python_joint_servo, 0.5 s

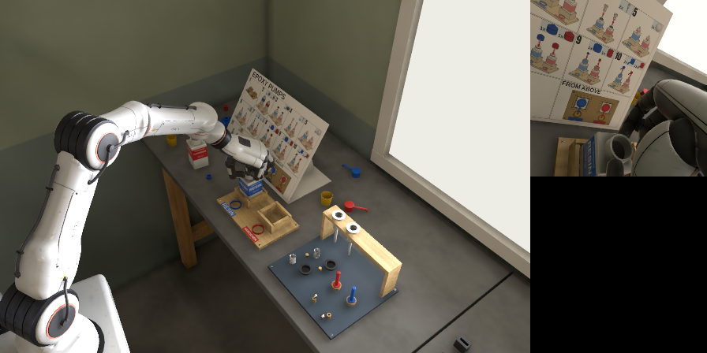R joints -36 36 87 -61 51 75, 691 331 929, 2 1 -100, 94 -35 2, 18, tips 24 39 154, 25 91 155, 9 65 89, -14 62 79, -31 59 72. Torso joints 525. Base. Camera 241 -658 1942, 33 65 -68, 89 -46 -1
arm.servo_j([-0.625, 0.629, 1.518, -1.060, 0.883, 1.306])
arm.gripper.move(0.018)
arm.move_thumb(0.024, 0.039, 0.154)
arm.move_index(0.025, 0.091, 0.155)
arm.move_middle(0.009, 0.065, 0.089)
arm.move_ring(-0.014, 0.062, 0.079)
arm.move_little(-0.031, 0.059, 0.072)
torso.move(0.525)
base.move(0.000, 0.000, 0.000)

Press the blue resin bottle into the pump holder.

arm.servo_j([-0.626, 0.631, 1.519, -1.064, 0.883, 1.309])
arm.gripper.move(0.032)
arm.move_thumb(0.021, 0.028, 0.158)
arm.move_index(0.023, 0.103, 0.156)
arm.move_middle(0.009, 0.063, 0.098)
arm.move_ring(-0.014, 0.060, 0.085)
arm.move_little(-0.030, 0.057, 0.077)
